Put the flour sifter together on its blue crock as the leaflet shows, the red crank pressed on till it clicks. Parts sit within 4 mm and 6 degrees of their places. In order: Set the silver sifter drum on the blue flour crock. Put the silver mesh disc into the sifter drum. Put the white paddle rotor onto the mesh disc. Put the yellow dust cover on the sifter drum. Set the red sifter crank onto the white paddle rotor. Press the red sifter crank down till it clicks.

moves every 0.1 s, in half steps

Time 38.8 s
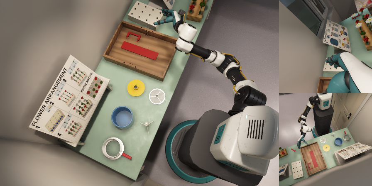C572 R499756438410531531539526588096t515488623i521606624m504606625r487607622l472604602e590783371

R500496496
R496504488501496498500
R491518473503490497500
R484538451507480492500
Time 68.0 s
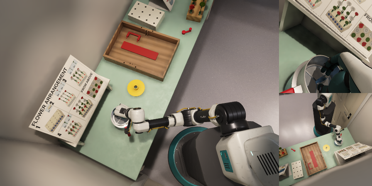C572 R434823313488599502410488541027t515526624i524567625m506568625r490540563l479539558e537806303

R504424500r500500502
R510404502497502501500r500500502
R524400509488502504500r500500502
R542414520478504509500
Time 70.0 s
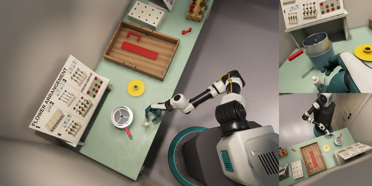C572 R479831309454560434418500557027t515526624i524567625m506567625r490540566l479539560e595785348

hold
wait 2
Ri499501500
Rt500494501i499508502m499495497
Rt500482502i497521502m499482483
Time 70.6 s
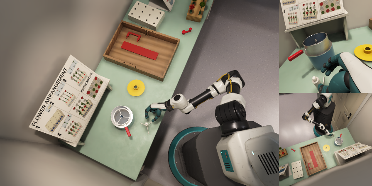C572 R479831309454560435418500557028t515525625i523569626m506566625r490540566l479539560e595785348

Rt500470500i495530500m499476463
Rt501468498i495529497m500482459
Ri494519496m501496470
Ri496508497m501499487
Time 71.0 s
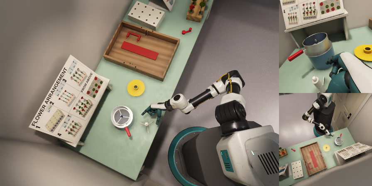C572 R479831309454560435418500557067t515492624i518603625m506543581r490540566l479539560e595785348

Rt500496499m501500494
Rm500499496
R495500496t500513501i500487501
R490506492t500517502i500482502
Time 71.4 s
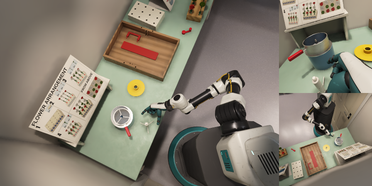C572 R479831309455560435418500557068t515490624i515602624m506543575r490540566l479539560e595786348

R483514483t500515501i500484501
R476526472t500512500i500486500
R474530467t500511500i500488500
R476532467t500513500i500487500
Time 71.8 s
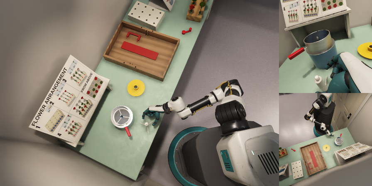C572 R475835305454560434418500557038t515509625i515581625m506543575r490540566l479539560e595795336

R482528474t500511500i500495500
R488518481t500509500i500495500
R492510488t500499500i500497500
Rt500499500i500499500
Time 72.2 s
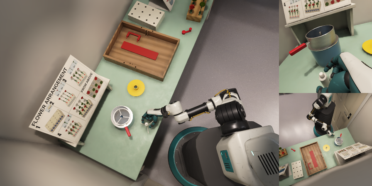C572 R472839301454560435418500557024t515520625i516574625m506543574r490540566l479539560e594801328

Rt500502499i500498499
Rt500502500i500499500
R499498497500498500500t500504500i500497500
Rt500508499i500492499m500500498r500500498l500500498
Rt500502500i499500500m500501500r499500500l501500500
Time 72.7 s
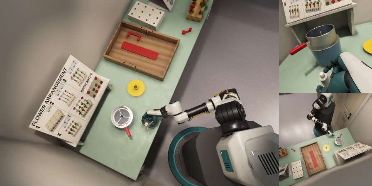C572 R472840301455560434418500557019t515523624i516570625m506543574r490540566l478539559e593801328

Rt499499500r500500501
Rr500500501l500500501
Rt500498500
R496500499
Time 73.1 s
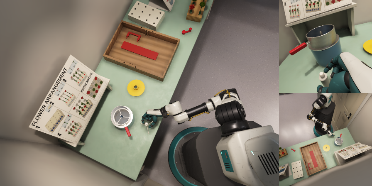C572 R472840301455560434418500557021t515522624i515572625m506544574r490540566l478539560e593801328

hold
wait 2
Rt500502500i500498500
Rt500505500i500496500
Ri500496500
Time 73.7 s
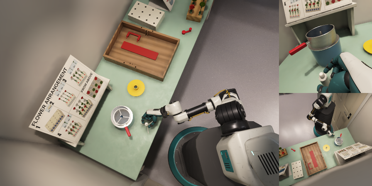C572 R472840301455560434418500557018t515525624i515570625m506544574r490540566l478539560e593801328

Rt500505500i500496500
Rt500504500i500496500
Rt500504500i500496500
Rt500504500i500496500
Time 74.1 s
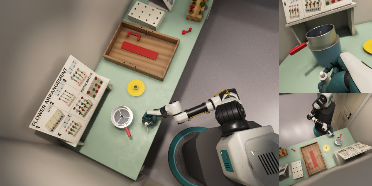C572 R472840301455560434418500557011t515529624i515566625m506544574r490540566l478539560e593801328

Rt500504500i500495500
Rt500504500i500495500
Rt500501499i500498499
Rt500506498i501494498m500500498r500500498l501500499
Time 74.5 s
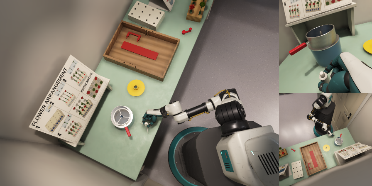C572 R472840301455560434418500557009t515530624i515564625m506544574r490540566l478539560e593801328

Rt501511496i502490496m500500497r500500497l501500497
Rt501513496i502489496
Ri501489497m500500497r500500497l501500497
Rm500500497r500500497l501500497
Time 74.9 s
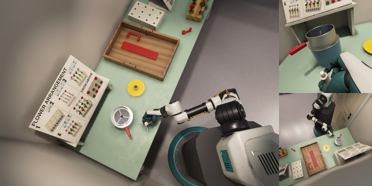C572 R472840301455560434418500557006t515532624i515563625m506544571r490540563l479539556e593801328

Rt501511497m500500497
Rm500500497r500500497l500500498
Rm500500497l500500498
R499492497m500500497r500501497l500500498
R499476497
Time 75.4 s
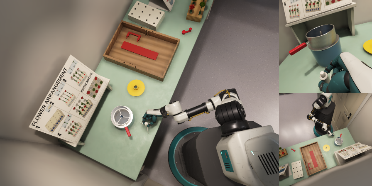C572 R472840301455560434418500557007t515532624i515562625m506544567r490540559l479539553e593801328

R497452497m500500497l500501498
R494422498502502501500
R492400499m500501497r499501499
R487390501500504500500
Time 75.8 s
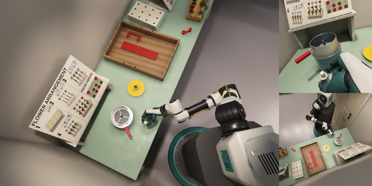C572 R471827302454561435418500557007t515532624i515563625m506545563r490541557l479540552e592797335

R479390505500506500500
R467390507500508500500r500501499l500501500
R454392508500510500500
R439400513500514500500
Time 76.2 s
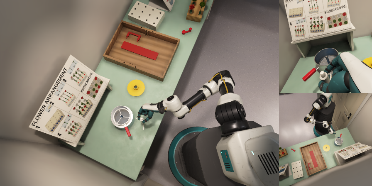C572 R466807303452561437421500561007t515532624i515563625m506545562r490542557l478541551e582787352

R425410519500520500500
R410424524500524500500
R400436526500528500500
R395450529500528500500
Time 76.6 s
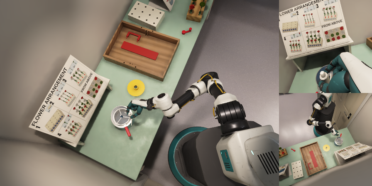C572 R450792309443560444430500572007t515532624i515563625m506545562r490542556l478541551e564793347

R398470526500528500500
R420514519502522501500
R446550512502516501500
R476566506
